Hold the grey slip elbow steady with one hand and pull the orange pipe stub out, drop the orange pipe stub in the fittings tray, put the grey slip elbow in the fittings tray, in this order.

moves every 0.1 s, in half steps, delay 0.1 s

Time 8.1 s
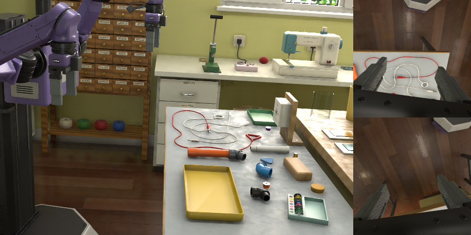C518 R426594556500600500515500599094e352579561 L480574673500600500515500599094e421527732

hold
B503500497
B511500491
B522500481
B534499472
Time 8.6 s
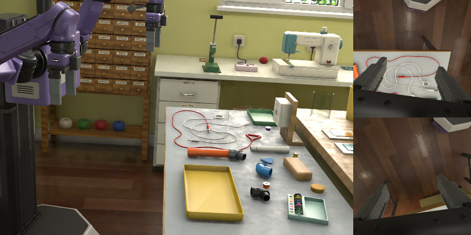C518 R425593555501600500516500599094e353579560 L481574671500600500516500599094e423527731

R505504497 B544499463
B553498457
L503502497 B559497451
R498500499 L500500497 B564497446
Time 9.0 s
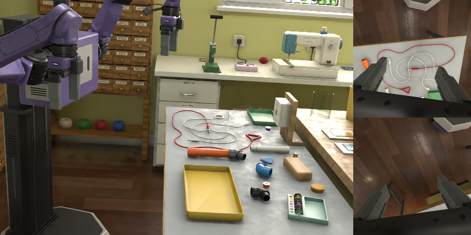C518 R429594544500600500527500596094e356579559 L498574653500600500527500596094e443527721

B567497445
B569496444
B568496443
B565497447
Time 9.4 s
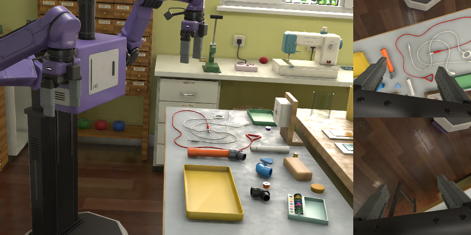C518 R431594529500600500543500590094e361579555 L517574624500600500543500590094e474527701

B561497452
B554498456
R499498502 B545498463
B535499471
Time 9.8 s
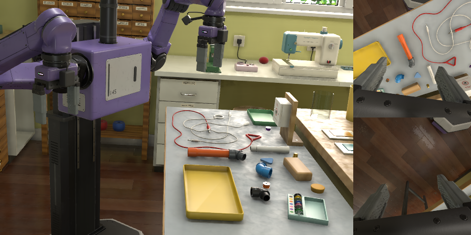C518 R431594515500600500555500584094e366579551 L530574597500600500555500583094e499527679

R497498503 B525499479
B514499489
R500498503 L498498506
hold
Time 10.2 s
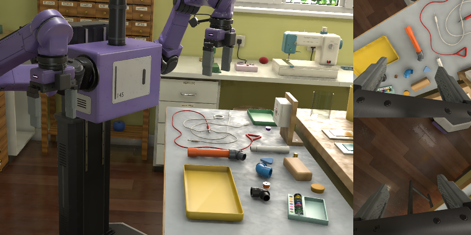C518 R431594509500600500559500580094e368579549 L533574587500600500559500580094e509527668

L499498504
hold
hold
hold
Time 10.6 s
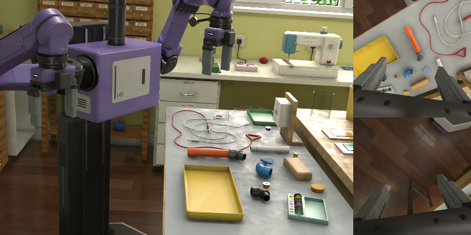C518 R431594510500600500559500581094e368579548 L533574588500600500559500580094e509527668

hold
hold
R512504510500498500500 L503512503500496503500
R528510523500494500496 L509526502502492507494
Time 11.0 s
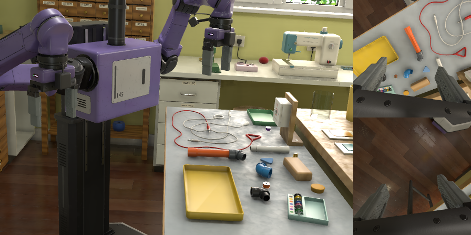C518 R431594510500600500559500581094e368579548 L533574588500600500559500580094e509527668

R554518542502490501500 L516550503506484515500
R574524559502486501493 L522568502506476521496
R589530571500484503500 L526584503508472525500
R595534579500482503500 L529592506508468528496
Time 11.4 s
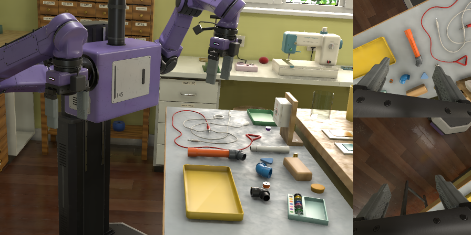C518 R439597517499600500554500584087e371581546 L535583588491600502551502586084e512529666

R598534582502482501500 L527594505508468528500
R598534582502482501495e571520458 L527594505508468528495e533526488
R598534582502482501500e576508462 L529594503508468528500e555548481
R598532582500480500497e578496466 L529594503510468529496
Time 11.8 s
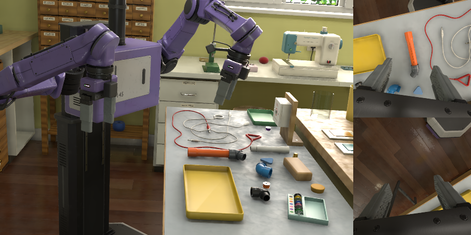C518 R456603531498600500545501589082e381586539 L540599589475597504533505594075e520534663

R600532583500480500500e587492468 L529594503510468529500
R601532582502480501497 L531592503508468528496
R600534580502482501500 L529590503508468525500
R600534580502482501497 L526584501508470525500
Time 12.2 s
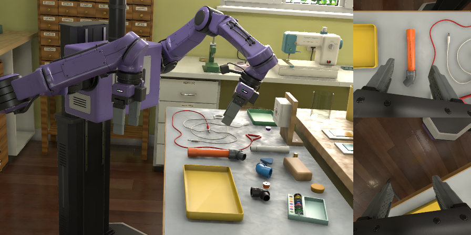C518 R473609544496600500535501594076e396585533 L545614589458591503514503599067e530544660

R598534582502482501500e621514486 L520568501506476521500
R600534583503480500500 L516550500506482515500
R598536582503480500500 L510528501
R598534582501480498495e623520511 L504510501500496503497
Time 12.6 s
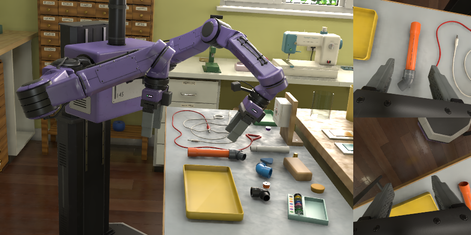C518 R490615558495600500524501597073e415586530 L549626589447585500500500600067e536554659

R600534580500482500500e623524521 L500502500500498500497
R600534580500482500497e621526530 L499500502500500500500
R601536582502482501500e614516538
R600536580502482501497
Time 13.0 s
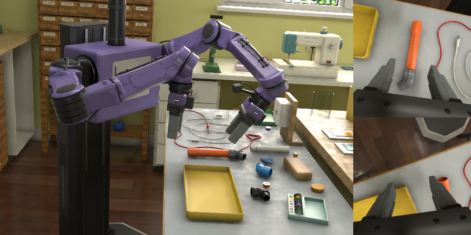C518 R506620572494600500514501599065e436589533 L549626589447585500499500600064e537555658

R597534578503482500500
R592534574501482498500
R575528560501486498500e579524552
R557520545500490500500e556520542
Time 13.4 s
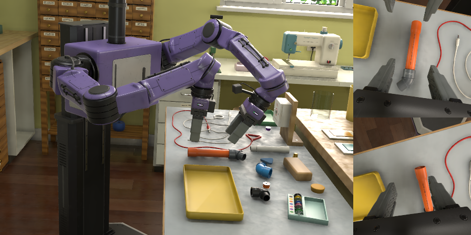C518 R522626585493600500503500600062e455591541 L549627589447585500500500600064e537554658

R532512524501494498500
R515504510
hold
hold
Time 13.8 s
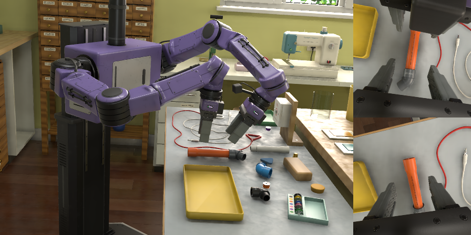C518 R528628589493600500499500600062e462594547 L549626589447585500500500600064e537555658

L500500500
hold
R500508500498500499494 L500508500500500500497
R503524500 L500526500
R504546498499500502487 L500546500500500500495
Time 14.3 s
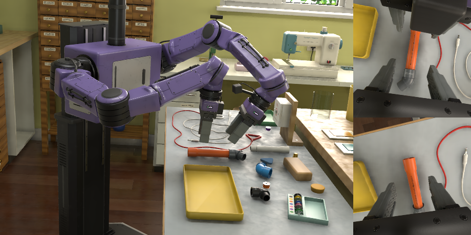C518 R528629589493600500499500600062e462594547 L549627589447585500500500600061e537555658

R507564498e501548508 L501564498
R507568498500500500487e498554509 L501568498
R506560499e494552508 L501560498
R503540500 L500542500
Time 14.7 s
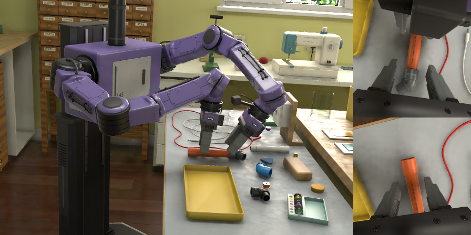C518 R529640589493600500499500600047e462603548 L549638589447585500499499600057e538561656

hold
R500508500 L500508500498500499497
L500502500
R500500500500500500460 L500500500500500500460
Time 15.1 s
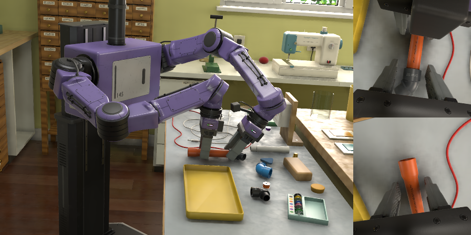C518 R529643589493600500499500600047e461605548 L549641589447585500500500600054e539562656

R500500500500500500460 L500500500500500500460
R500500500500500500467 L500500500500500500468
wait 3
R497492500 L499492502
R496486499 L499486502
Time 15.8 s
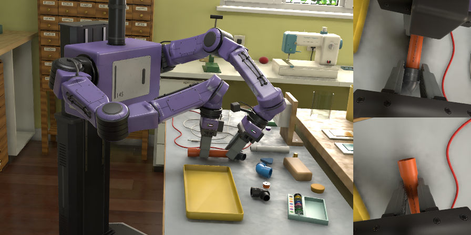C518 R529643589493600500499500600024e461605548 L549641589447585500499500600032e539562656

R490482499494500501500 L500482500
R486484498487500500500 L500482500
R478490498479500501500 L502488501500500500500
R473496498473500501500
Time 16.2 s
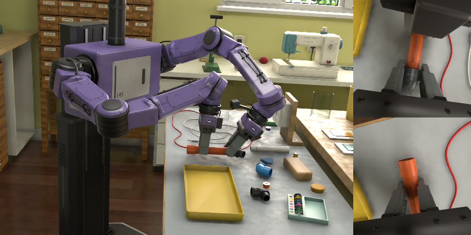C518 R528640589494600496500504600024e461602548 L548639589446584499500501600032e538560656

R467500499472500503500
R463500498475500502500e501472496
R460502498479500503500e497478495
R463502498483502504500 L510496501
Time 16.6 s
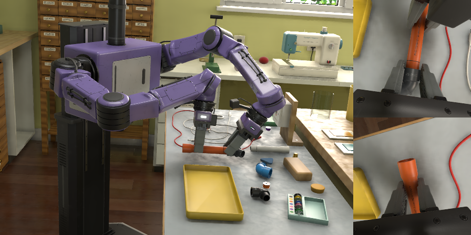C518 R523640588494598481499519598024e462597547 L548638589446584500500500600032e538560656

R470494498 L501494498
R474488499494500501500 L500488500
R482468500500500500500 L500468500
R487450503506500499500 L500450500
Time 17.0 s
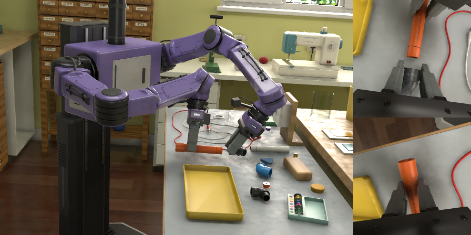C518 R518639588493597475500525597024e461594546 L549637589447585499499500600032e538559656

R492438504510500501500e492466491 L500440500
R496442502513500500500 L499442502
R499460502510500501500 L499460502
hold
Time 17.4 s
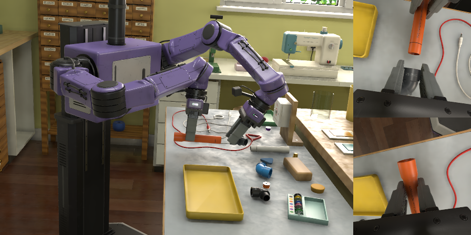C518 R517629588493598480500520598024e459588544 L549628589447585499499501600032e537556658

L500494500
hold
hold
hold
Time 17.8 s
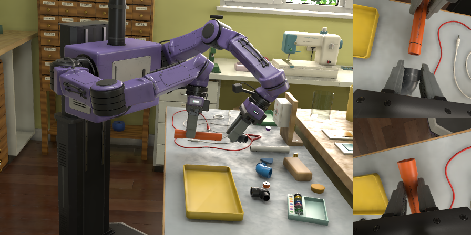C518 R517628588493598482500518598024e459587544 L549626589447585499499500600032e537555658

R502500486502494501500e492500494
R504500470502488501500e483498489
R509502440504478501500e471510478 L502500494500494500500
R511502418506470502500e462512474 L504500485500486500500
R514502399506462502500e456518474 L510498472500474500500
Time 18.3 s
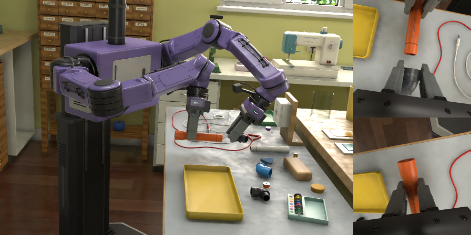C518 R518628582494598483491517598024e454588541 L549626589447585498498500600032e537555658

R514502392506458502500 L511500462500466500500
R515504388505456504500e460524480 L510500454500458500500
R515502388505456504500e464524483 L504500446500454500500
R517502386505456504500e475526490 L493500440500452500500
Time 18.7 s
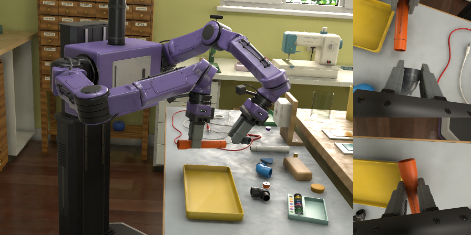C518 R520628567496599486471513595024e449591538 L551626583448585490481500598032e537556657

R515504388506456502500e481522492 L483500433500452500500
R515502388507456504500e484516494 L474498431498452499500
R514502387506456502500e490514497 L466498428498454499500
R514502387506456502500e500510500 L461500425498454499500
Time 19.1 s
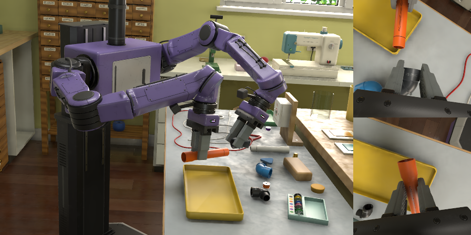C518 R523629548497599489447508585024e445595536 L549626572452585476455500589032e534555655

R515504388505456504500e505506504 L453500422500454500500
R515502388505456504500e516504508 L447500420500452500500
R517502389505456504500 L443500419500452500500e456492474
R516510393506458502500e531500516 L440500419500452500500e462498476
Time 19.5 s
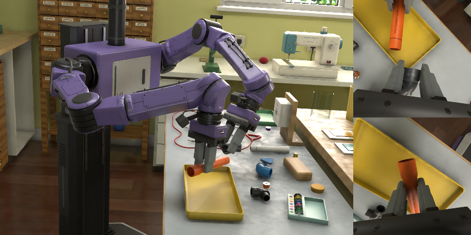C518 R526630526497600492425502566024e447596538 L540626558462585463430499571032e525553649

R514522402504460501500e533498517 L440498422498456499500e468504479
R509542430502472501500 L452498436498464499500e475506480
R506556461498484499500 L462498452498474499500e482506485
R503558487498494499500 L478498474
